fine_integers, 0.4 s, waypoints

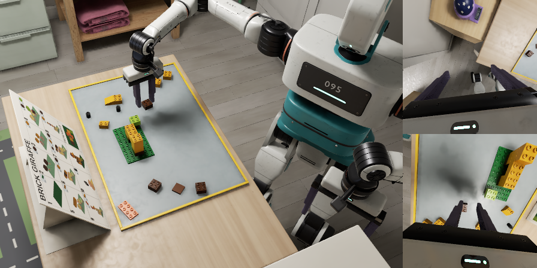R 299 -567 76, 0 0 -100, 93 -37 0, 42. L 475 180 284, 0 0 -100, 0 -100 0, 128. Base. Camera 1082 163 1193, -54 -33 -77, -58 81 6
29932,-56681,7631,25953,17669,-32,4161,47459,18027,28415,31404,26,-12,12800,0,0,0

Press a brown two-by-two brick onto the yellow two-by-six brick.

26857,-58626,5822,25763,17958,-62,4161,47470,18009,28449,31410,18,-2,12800,2,-4,-1
